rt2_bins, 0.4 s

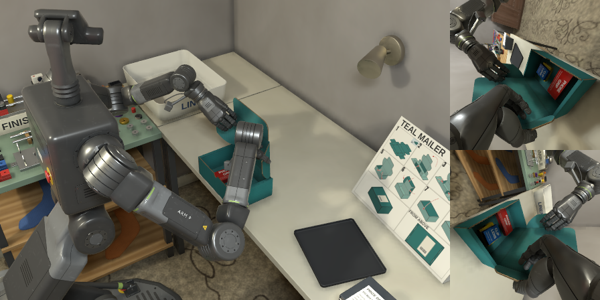R 521 -101 925, 62 -5 -79, -7 99 -12, 26, tips 14 11 124, 21 54 126, 4 51 126, -12 70 122, -27 75 109. L 517 102 925, 61 8 -79, 3 99 12, 26, tips 14 -12 125, 21 -55 126, 4 -52 126, -13 -67 122, -27 -61 110. Base. Camera -191 -1135 1894, 39 69 -60, 86 -51 -2

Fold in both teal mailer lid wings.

0 129 129 129 129 128 119 255 131 158 120 127 117 121 129 121 124 128 124 127 128 127 128 128 127 128 127 128 135 255 130 103 122 127 138 123 128 134 125 129 132 127 128 135 128 128 128 128
